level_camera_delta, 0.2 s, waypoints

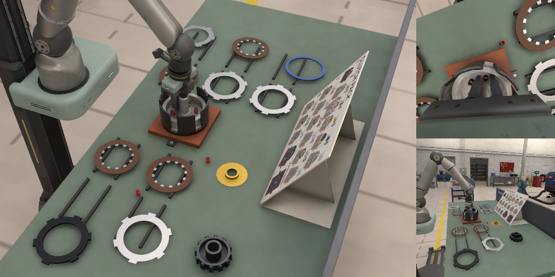R -108 1118 1214, -9 99 7, 58 0 81, 19. Base. Camera 1178, -1 73 69, 100 1 0

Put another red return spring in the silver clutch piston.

R500472500
